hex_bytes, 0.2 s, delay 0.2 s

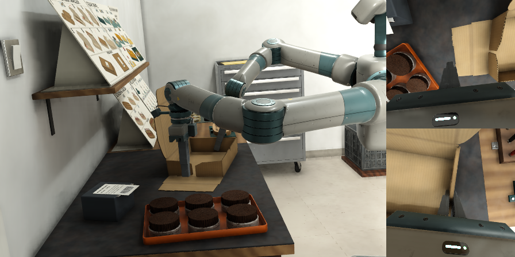R 63 495 1746, -34 94 9, 26 0 97, 9. L -58 446 1305, 0 100 1, 26 -1 97, 0. Base. Camera 519, -2 23 97, 100 8 0

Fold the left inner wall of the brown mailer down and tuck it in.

800800800800800800FFF8058019267FD80181DFFF800800800
